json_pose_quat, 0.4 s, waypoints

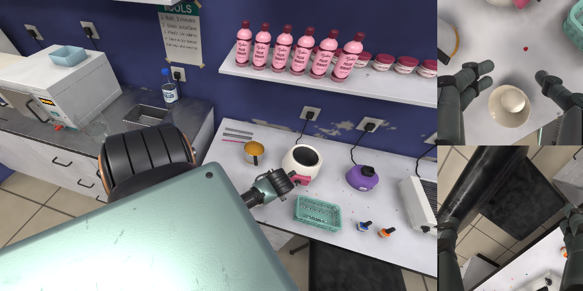R 544 -238 970, 0 0 -100, 0 100 0, 126, tips 0 -75 146, 12 74 147, -12 74 147. L 473 309 891, 38 29 -88, 5 -95 -29, 53, tips 0 41 146, 12 -28 147, -12 -30 147. Camera 89 69 1611, 29 58 -76, 89 -46 0
{"right": {"position": [0.544, -0.238, 0.970], "rotation": [0.001, 0.000, -1.000, 0.001], "gripper": 0.126, "thumb": [0.000, -0.075, 0.146], "index": [0.012, 0.074, 0.147], "middle": [-0.012, 0.074, 0.147]}, "left": {"position": [0.473, 0.309, 0.891], "rotation": [0.150, -0.969, 0.007, -0.197], "gripper": 0.053, "thumb": [0.000, 0.041, 0.146], "index": [0.012, -0.028, 0.147], "middle": [-0.012, -0.030, 0.147]}}

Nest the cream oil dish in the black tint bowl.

{"right": {"position": [0.544, -0.238, 0.969], "rotation": [0.000, 0.000, -1.000, 0.001]}, "left": {"position": [0.413, 0.287, 0.861], "rotation": [0.181, -0.966, -0.004, -0.182], "gripper": 0.036, "thumb": [0.000, 0.031, 0.145], "index": [0.012, -0.023, 0.146], "middle": [-0.012, -0.024, 0.146]}}
